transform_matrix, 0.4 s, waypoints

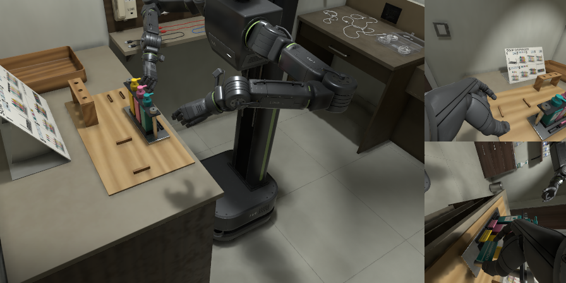R 407 -131 887, 56 1 -83, -2 100 0, 26, tips 12 13 104, 13 65 105, 5 38 54, -8 35 49, -18 34 44. L 440 294 1058, 0 -66 -75, -100 0 1, 31, tips 13 -9 105, 13 -70 106, 5 -36 62, -8 -34 56, -17 -33 50. Base. Camera 818 1045 1698, -41 -63 -66, -86 51 4
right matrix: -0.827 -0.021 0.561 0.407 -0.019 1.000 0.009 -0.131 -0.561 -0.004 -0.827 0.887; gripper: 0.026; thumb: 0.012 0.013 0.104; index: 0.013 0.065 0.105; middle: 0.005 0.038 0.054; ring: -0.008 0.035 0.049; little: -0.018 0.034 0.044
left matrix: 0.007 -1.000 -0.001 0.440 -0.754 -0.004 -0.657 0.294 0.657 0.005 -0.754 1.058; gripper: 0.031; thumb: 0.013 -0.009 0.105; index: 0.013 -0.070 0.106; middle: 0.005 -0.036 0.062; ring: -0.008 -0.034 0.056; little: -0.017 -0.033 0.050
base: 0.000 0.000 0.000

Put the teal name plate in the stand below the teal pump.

right matrix: -0.826 -0.020 0.563 0.398 -0.016 1.000 0.011 -0.002 -0.563 0.000 -0.827 0.888; gripper: 0.012; thumb: 0.013 0.021 0.103; index: 0.013 0.058 0.105; ring: -0.008 0.034 0.049
left matrix: 0.006 -1.000 -0.001 0.440 -0.754 -0.004 -0.657 0.294 0.657 0.005 -0.754 1.058; middle: 0.005 -0.037 0.062; little: -0.018 -0.033 0.049
